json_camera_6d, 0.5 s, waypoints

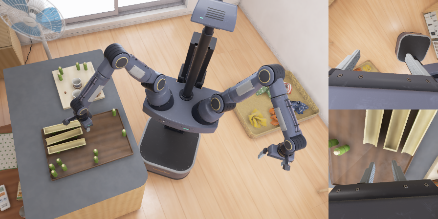R -436 94 1502, -12 49 86, -65 -69 30, 40. L 537 253 1362, -12 49 86, -95 -30 4, 110. Camera 1509, 12 -50 -86
{"right": {"position": [-0.436, 0.094, 1.502], "rotation": [-0.747, 0.526, -0.407, -0.654, -0.693, 0.304], "gripper": 0.040}, "left": {"position": [0.537, 0.253, 1.362], "rotation": [-0.274, 0.818, -0.506, -0.954, -0.296, 0.039], "gripper": 0.110}}

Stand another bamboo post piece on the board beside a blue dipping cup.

{"right": {"position": [-0.375, 0.209, 1.465], "rotation": [-0.435, 0.754, -0.492, -0.892, -0.433, 0.125], "gripper": 0.040}, "left": {"position": [0.538, 0.253, 1.362], "rotation": [-0.273, 0.818, -0.506, -0.955, -0.295, 0.038], "gripper": 0.110}}
